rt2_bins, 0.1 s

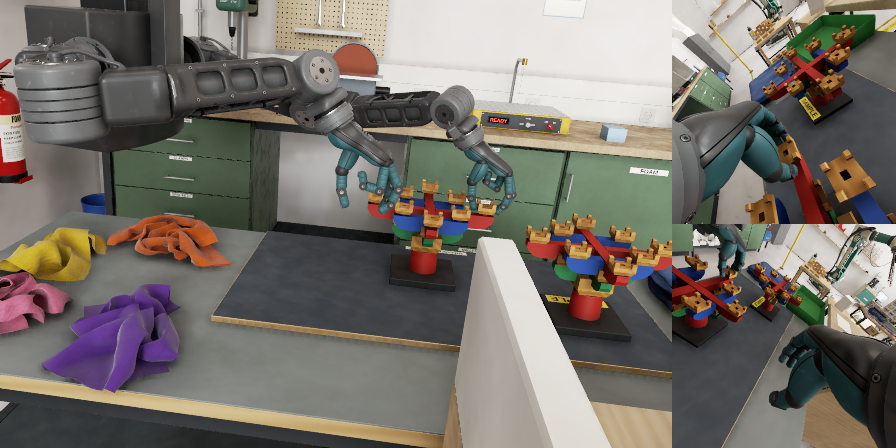R 589 -191 255, -2 0 -100, 98 20 -2, 48, tips 15 16 124, 24 79 126, 7 79 125, -10 40 66. L 789 123 188, -2 -1 -100, -99 -17 2, 35, tips 15 -20 124, 24 -70 125, 7 -70 125, -10 -43 56. Base. Camera 783 -1106 549, -24 91 -34, 96 28 7

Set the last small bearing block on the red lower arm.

0 123 146 126 128 131 127 125 128 128 128 128 128 128 128 128 128 128 128 128 128 128 131 128 128 128 128 128 130 128 128 124 128 128 124 128 128 130 131 128 128 128
